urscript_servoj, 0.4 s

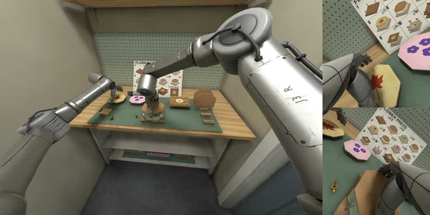R joints 121 22 -118 73 -88 52 -96, 702 69 71, 6 -3 -100, 99 -9 6, 104, tips 7 -24 127, 25 123 128, 7 121 130, -11 122 126. L joints 66 45 -44 61 56 -61 21, 881 353 44, 9 -1 -100, -99 9 -10, 104, tips 6 36 117, 24 -137 117, 7 -138 117, -11 -138 113. Torso joints 517. Base. Head 1 34. Camera 142 2 455, 83 1 -56, 1 -100 0
servoj([2.1071, 0.3799, -2.0510, 1.2714, -1.5439, 0.9091, -1.6782]) # right
rq_move(0) # right
set_thumb([0.007, -0.024, 0.127]) # right
set_index([0.025, 0.123, 0.128]) # right
set_middle([0.007, 0.121, 0.130]) # right
set_ring([-0.011, 0.122, 0.126]) # right
servoj([1.1601, 0.7814, -0.7648, 1.0653, 0.9776, -1.0570, 0.3609]) # left
rq_move(0) # left
set_thumb([0.006, 0.036, 0.117]) # left
set_index([0.024, -0.137, 0.117]) # left
set_middle([0.007, -0.138, 0.117]) # left
set_ring([-0.011, -0.138, 0.113]) # left
set_torso([0.517])
set_base([0.000, 0.000, 0.0000])
set_head([0.0127, 0.5912])

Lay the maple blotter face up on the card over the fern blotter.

servoj([2.0995, 0.3667, -2.0712, 1.2947, -1.5947, 0.8831, -1.6198]) # right
set_thumb([0.002, -0.017, 0.129]) # right
set_index([0.025, 0.119, 0.130]) # right
set_middle([0.007, 0.120, 0.130]) # right
set_ring([-0.011, 0.119, 0.127]) # right
servoj([1.1385, 0.7702, -0.7673, 1.0586, 0.9641, -1.0327, 0.3629]) # left
set_thumb([0.007, 0.025, 0.126]) # left
set_index([0.024, -0.126, 0.127]) # left
set_middle([0.007, -0.126, 0.127]) # left
set_ring([-0.011, -0.126, 0.123]) # left
set_base([0.000, 0.000, -0.0002])
